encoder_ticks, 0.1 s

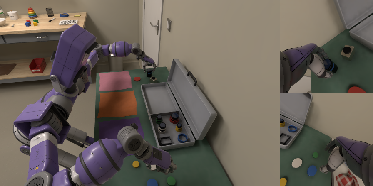R joints 141 66 -87 104 -103 75 -141, 580 -300 953, 0 0 -100, 100 -1 0, 58, tips 15 10 125, 24 84 126, 6 83 126, -10 41 66. L joints 122 92 -83 88 82 -57 14, 504 564 853, 0 0 -100, -97 -26 0, 46, tips 15 -16 124, 24 -77 125, 7 -78 125, -10 -40 66. Torso joints 263. Base. Camera 535 -638 1613, -7 77 -64, 100 9 0
3648,2802,1062,3228,872,2905,449,58,15,10,125,24,84,126,6,83,126,-10,41,66,3438,3090,1105,3051,2979,1401,2206,46,15,-16,124,24,-77,125,7,-78,125,-10,-40,66,263,0,0,2048

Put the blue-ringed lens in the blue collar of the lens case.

3648,2802,1062,3228,872,2905,449,59,15,10,125,24,84,126,6,83,126,-10,41,66,3438,3090,1106,3052,2979,1401,2206,38,15,-20,124,24,-72,125,7,-73,125,-10,-41,65,263,0,0,2048
